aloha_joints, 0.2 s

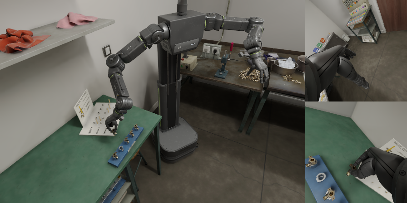R joints -14 66 -3 84 31 -81 126, 330 -643 130, 15 -6 -99, -48 -88 -2, 4, tips 13 27 105, 13 50 106, 5 37 56, -8 35 50, -18 34 46. L joints 80 60 -87 118 50 -69 65, 524 219 316, 0 0 -100, -100 0 0, 81, tips 13 10 103, 18 -89 104, 3 -90 105, -11 -90 102, -24 -88 86. Torso joints 930. Base. Camera 1047 -676 880, -71 30 -64, 44 90 -6
[1.395, 1.056, -1.517, 2.057, 0.873, -1.201, 1.126, 1.00, 0.013, 0.010, 0.103, 0.018, -0.089, 0.104, 0.003, -0.090, 0.105, -0.011, -0.090, 0.102, -0.024, -0.088, 0.086, -0.244, 1.152, -0.048, 1.462, 0.540, -1.419, 2.200, 0.05, 0.013, 0.027, 0.105, 0.013, 0.050, 0.106, 0.005, 0.037, 0.056, -0.008, 0.035, 0.050, -0.018, 0.034, 0.046, 0.930, 0.000, 0.000, 0.000]

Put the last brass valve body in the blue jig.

[1.396, 1.058, -1.516, 2.062, 0.874, -1.203, 1.127, 1.00, 0.013, 0.010, 0.103, 0.018, -0.089, 0.104, 0.003, -0.090, 0.105, -0.011, -0.090, 0.102, -0.024, -0.088, 0.086, 0.170, 1.228, -0.537, 1.328, 0.686, -1.415, 2.336, 0.00, 0.013, 0.034, 0.103, 0.014, 0.043, 0.104, 0.005, 0.037, 0.057, -0.008, 0.035, 0.050, -0.018, 0.034, 0.046, 0.929, 0.000, 0.000, 0.000]
